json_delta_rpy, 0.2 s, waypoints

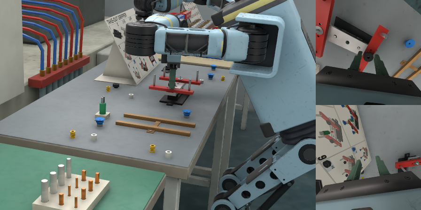R 541 -178 133, 0 0 -100, -100 -1 0, 42. L 353 51 83, -1 0 -100, -26 97 0, 36. Base. Camera -25 1723 581, 23 -92 -32, -96 -27 6

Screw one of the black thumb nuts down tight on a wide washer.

{"left": {"position": {"x": -0.1, "y": -0.3, "z": -0.1}, "rotation": {"roll": 0.3, "pitch": -0.4, "yaw": 27.5}}, "base": {"forward": -0.1, "left": 0.0, "turn_left": 0.0}}
